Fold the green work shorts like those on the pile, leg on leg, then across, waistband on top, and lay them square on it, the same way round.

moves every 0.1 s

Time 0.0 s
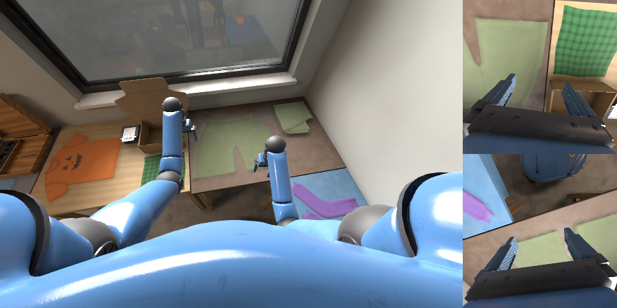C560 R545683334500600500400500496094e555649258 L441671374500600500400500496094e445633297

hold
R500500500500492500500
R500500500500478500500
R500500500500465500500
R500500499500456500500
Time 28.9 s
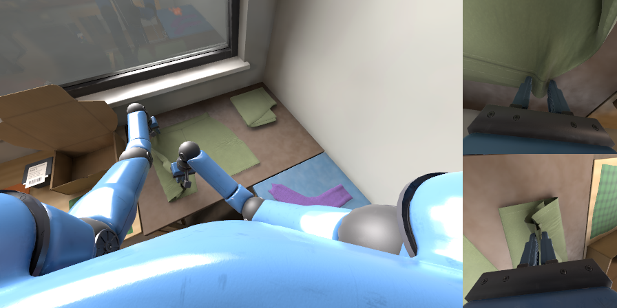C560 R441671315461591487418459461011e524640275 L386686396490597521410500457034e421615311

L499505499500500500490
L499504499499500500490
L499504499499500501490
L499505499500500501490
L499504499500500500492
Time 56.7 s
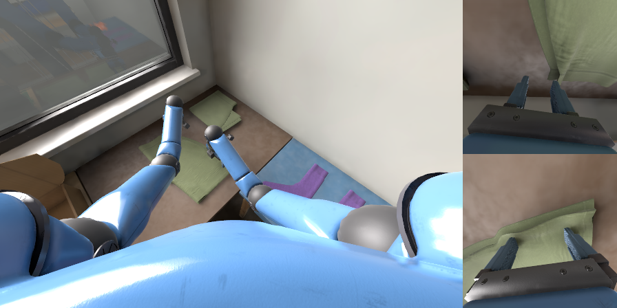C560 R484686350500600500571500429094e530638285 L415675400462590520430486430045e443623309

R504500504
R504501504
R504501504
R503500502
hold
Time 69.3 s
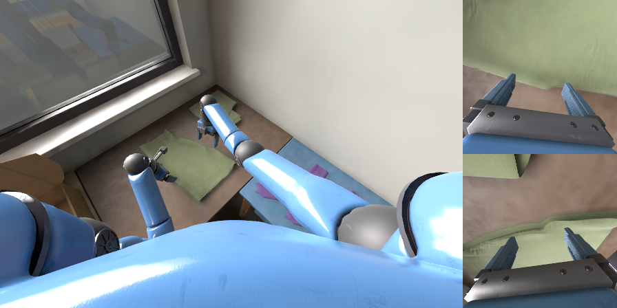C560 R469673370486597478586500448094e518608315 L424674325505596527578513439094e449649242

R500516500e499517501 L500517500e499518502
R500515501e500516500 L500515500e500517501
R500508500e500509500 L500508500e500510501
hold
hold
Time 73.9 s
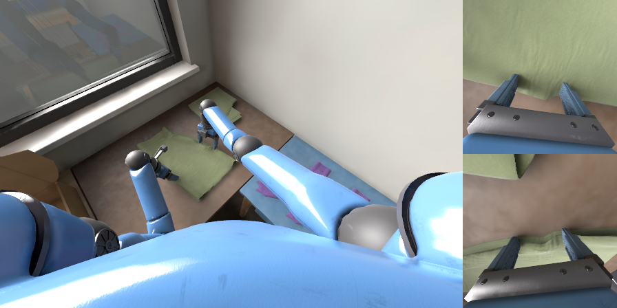C560 R469680370488597477589500455084e516605317 L425679327512597519582501443079e447650247

R500503499499500499490 L501502500499500499490
R501503499499500500490 L501502500500500499490
R501503499499500500490 L501502500500500499490
R501503499499500499490
R501503499500500499490 L500503500499500499497
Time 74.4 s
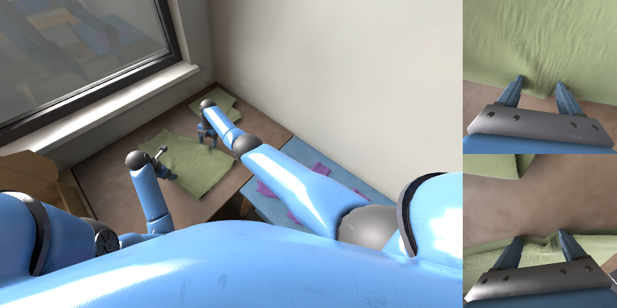C560 R469680370488597477589500455074e516604317 L425679327513597519582501443063e447650247

hold
hold
hold
R501504499
L501502499
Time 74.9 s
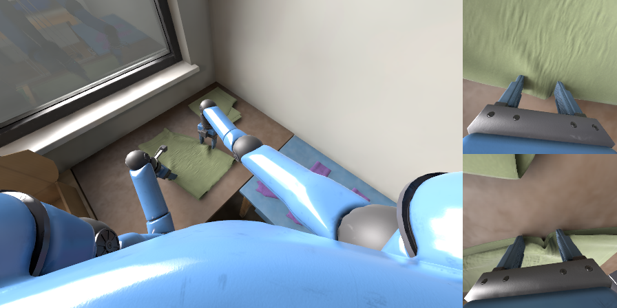C560 R469680370488597477589501455065e516605317 L425679327513597519582501443063e447650247

hold
hold
R501503499
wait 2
R501504499499500499490 L501502500499500499490
R501504499499500499490 L501502500499500499490
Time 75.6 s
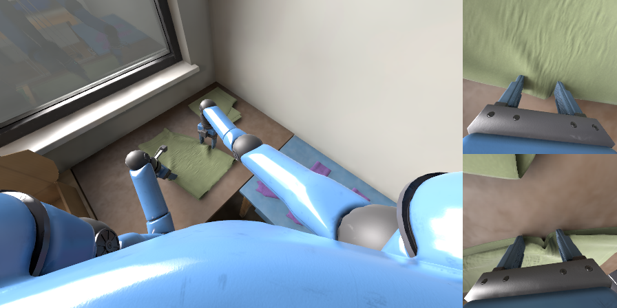C560 R469680370488597477589500455064e515604317 L425679327513597519582500443063e447650247

R501503499500500499490 L500502500499500499490
hold
R501504499 L501503500500500500490
R501504499499500499490 L501502500500500500490
R501504498499500499490 L501502500499500499490
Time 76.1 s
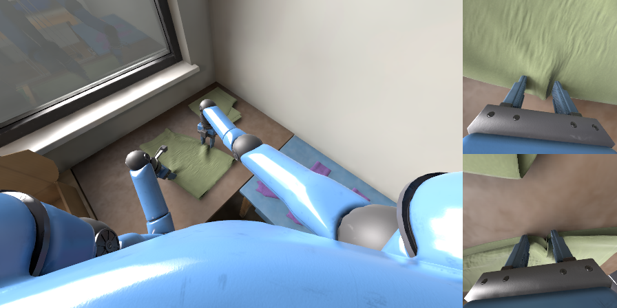C560 R469680371488597477590501455045e515604317 L425679327512597519582501443052e447650247

R502504498499500499491 L500503500499500499490
L500502500499500499490
L501503500
hold
hold
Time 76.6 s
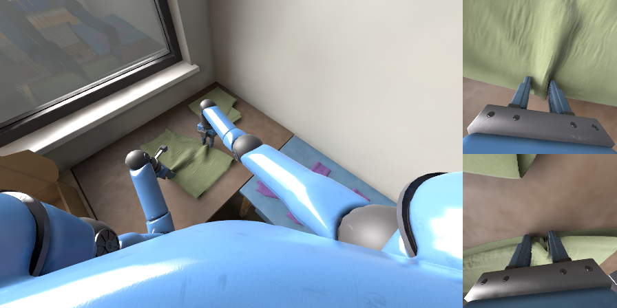C560 R469680370488597477590501455037e516604317 L425679327513597519582500443037e447650247

hold
hold
R502505499
hold
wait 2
R502505498499501499490 L500503500500500500490
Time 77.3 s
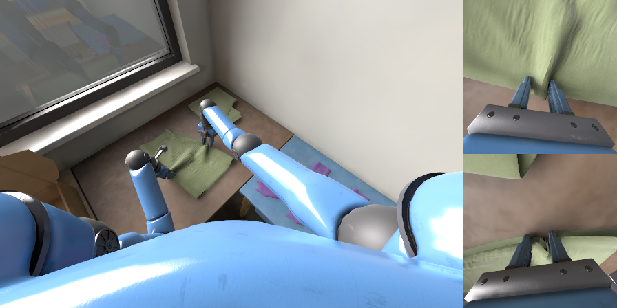C560 R469680371488597477590501455037e515604317 L425679327513597519582500443037e447650247

R502504498499501499490 L500503500500500500490
R502504499499500499490 L501503500499500499490
hold
R502505499 L500503500499500499490
R502505498500500499490 L500503500499500500490
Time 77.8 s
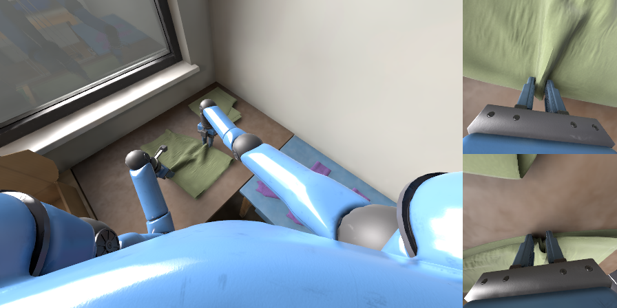C560 R469680371488597477589501455027e515604318 L425679327513597519582500443019e447650247

R502505498500500499490 L500503500500500500490
R502504498499500499490 L501503500500500499490
L500503500499500499492
R502504499499500498490 L500503500499500500494
R502505499499500498491 L500504500499500500494
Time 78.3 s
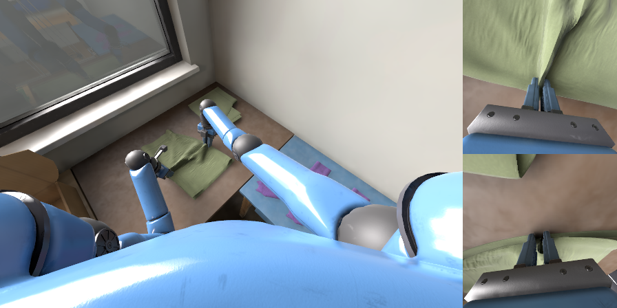C560 R469680370488597477590500455018e515604317 L425679327513597519582500443011e447650247

R502504499499501499491 L500504500499500500495
R502504499500501499491 L500503500499500500495
R501504499500500499495 L500503500499500500495
hold
hold
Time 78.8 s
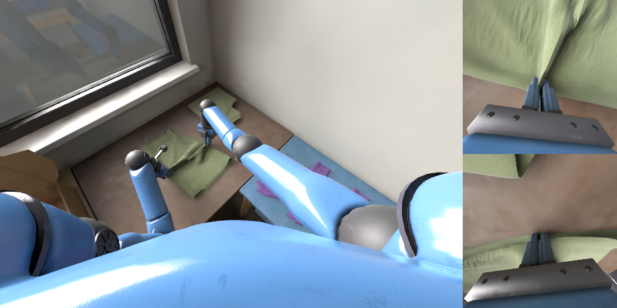C560 R469680370488597477589500455007e515604317 L425679327513597519582500443010e447650247

hold
hold
L500503500
hold
hold
L500502500
hold
L500503500
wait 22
L499502500
hold
L500503500
hold
hold
hold
hold
hold
hold
L500504500
hold
L499503500
hold
hold
hold
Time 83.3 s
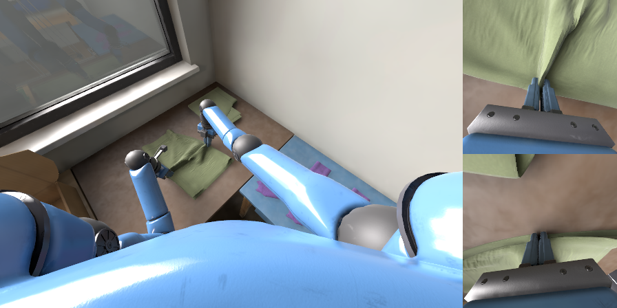C560 R469680370488597477589500455007e515604317 L425679327513597519582500443010e447650247

R501500500500501500500 L499500501501500501500
R501497500500502501500 L499497501501501503500
R500493501501502502500 L499493501502501504500
R500489501502502503500 L498489501503501505500
R500487501502503504500 L498488502504502505500
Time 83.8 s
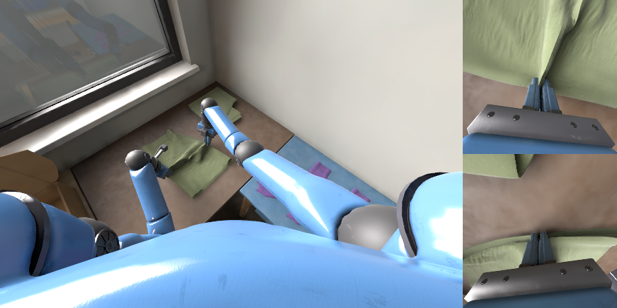C560 R469677370485596479588504453007e518610314 L425676327508597522581506441009e448650245

R500487501502504504500 L498488502504502506500
R500488501502505504500 L497488502504502506500
R499488501502505504500 L496488503504502506500
R499489502503504503500 L496489504503502506500
R499490502503504503500 L496490504503502506500
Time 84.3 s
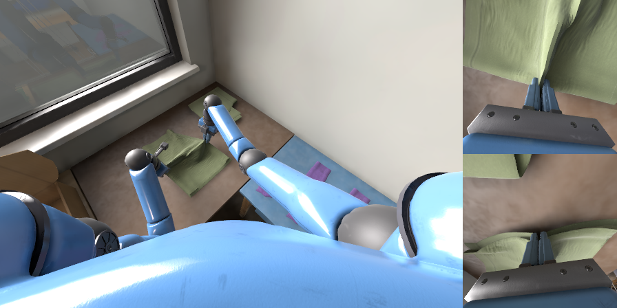C560 R469670371476596485583512446007e522617310 L423669328498596528577519439009e448650245

R499492501502504503500 L496492503503502505500
R499493501501504503500 L497494502502501504500
R500496501 L499497501501501502500
hold
hold
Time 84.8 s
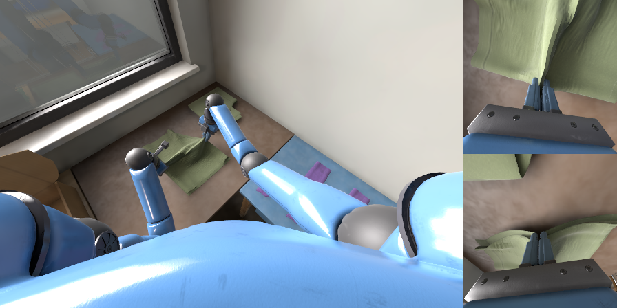C560 R468667371472595488580516442007e523619309 L422667330494595532574526438009e448650245

hold
R500500500501500500500
hold
hold
hold
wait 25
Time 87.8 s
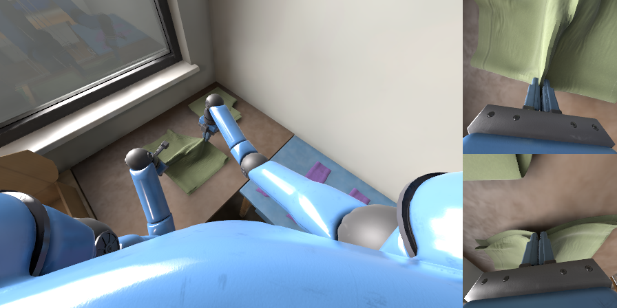C560 R468667371472595488580517442007e523619308 L422667330494595532574525438009e448650245

R500495501501502502500 L498495502502501502500
R499491502503503504500 L496490504503502504500
R499488502505504505500 L495487505504503505500
R499487502505505505500 L494485505505504506500
R498486503506505506500 L493484506505505507500
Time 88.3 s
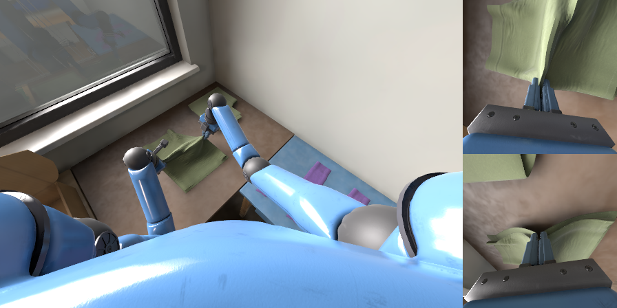C560 R467663372465593496575526439007e525623305 L420662332489592538569534436009e448650245

R498485503506506507500 L493483507505505508500
R498483503506507507500 L492482509506506508500
R498481503507507507500 L492481510507506507500
R499481502508508507500 L491480510507506507500
R499480501508509508500 L490479512507507508500
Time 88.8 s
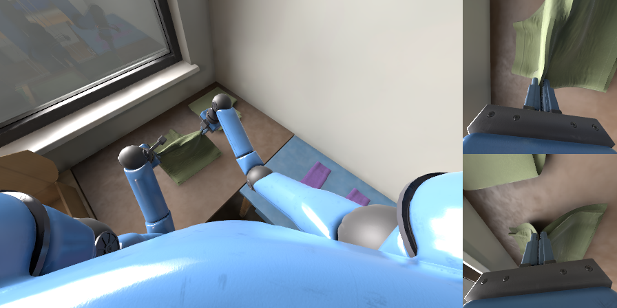C560 R466653374453587513562543435007e529630299 L416652337482585550556551434009e447650247

R499479501508509508500 L490479513507508508500
R500479501508510507500 L489479514508508508500
R500479501508511506500 L489479516508508507500
R499477501509511506500 L490478517508508507500
R499477500509511506500 L490478517508508507500
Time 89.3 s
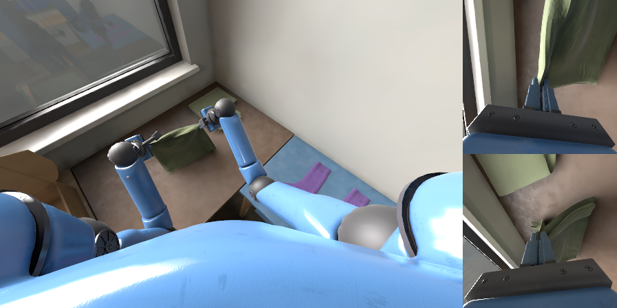C560 R466641374447577536542561433007e531635292 L410640346479574564537567435008e445649252

R500477500509511506500 L490478517508508507500
R501477500509512505500 L492478517507508507500
R501478500509512505500 L493478518507508507500
R502478499509511504500 L494478519508508506500
R502478498509511503500 L495477519508508505500
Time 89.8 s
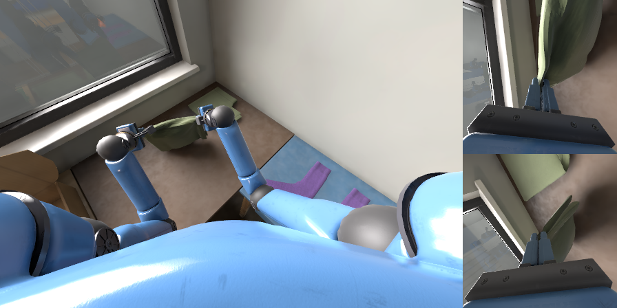C560 R466629374450563559522575438006e531638285 L406628356482562577519579441008e441648259

R503478498508511503500 L497477519507508504500
R503479498508511503500 L498479519506508503500
R503480498507510502500 L498480518505507502500
R502481498506510501500 L499480517505507502500
R502481498506509501500 L500481516505507502500
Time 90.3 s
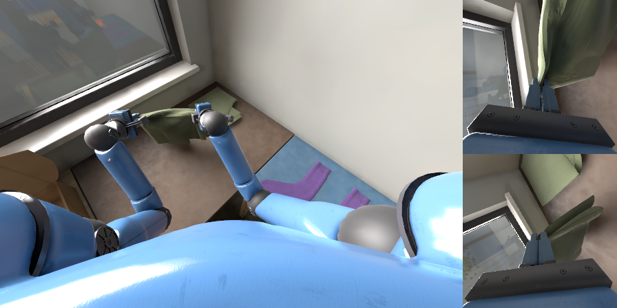C560 R467618373462552576507584446006e529639281 L405617366491552585506585448008e435645269

R502482498505508501500 L500483515504507501500
R502483498504507501500 L500485514503507500500
R502484498504507500500 L501486513503507500500
R502486499503506500500 L501487511502506500500
R502488498502505500500 L501489509502505499500
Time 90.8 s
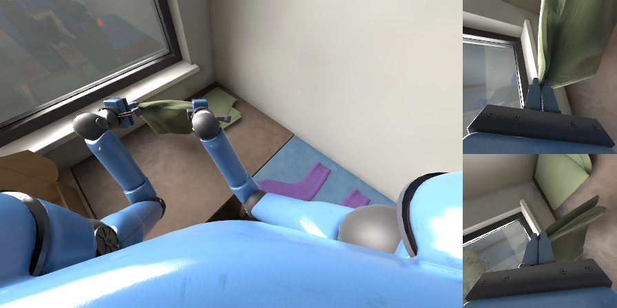C560 R468609372472546584499588452006e525638281 L405609373502548588499588452008e430642277

R501493498502503500500
R501497499 L500498501
hold
hold
hold
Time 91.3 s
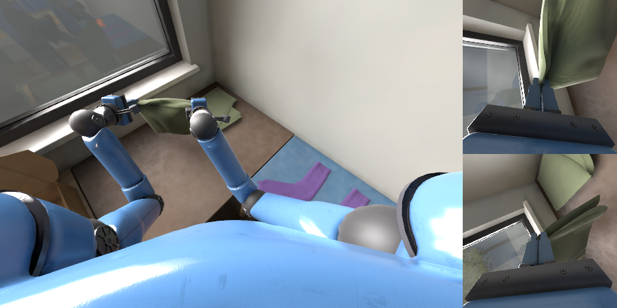C560 R468608372474544586498589453006e524637281 L405608375505547588498588453008e428641278

hold
hold
hold
hold
hold
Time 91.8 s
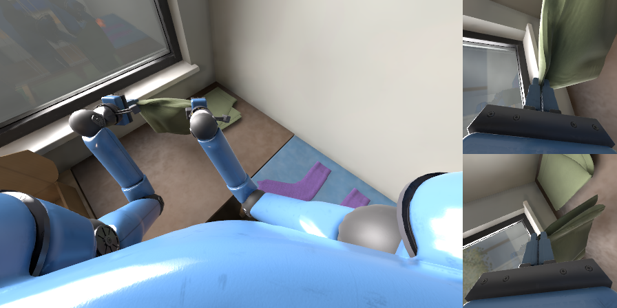C560 R468608372474544586498589454006e524637281 L405608375505547588498588453008e429641278

hold
hold
hold
hold
hold
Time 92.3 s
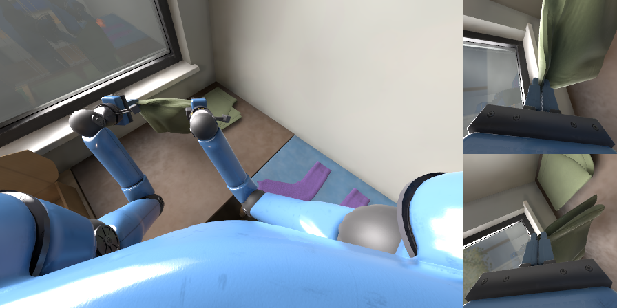C560 R468608372474544586498589453006e524637281 L405608375505547588498588453008e429641278

hold
hold
hold
hold
hold
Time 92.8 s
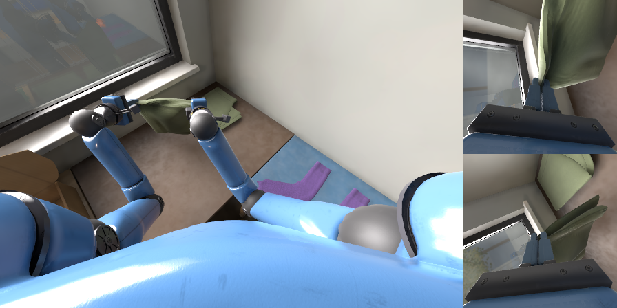C560 R468608372474544586498589453006e524637281 L405608375505547588498588453008e429641278

hold
hold
hold
hold
hold
hold
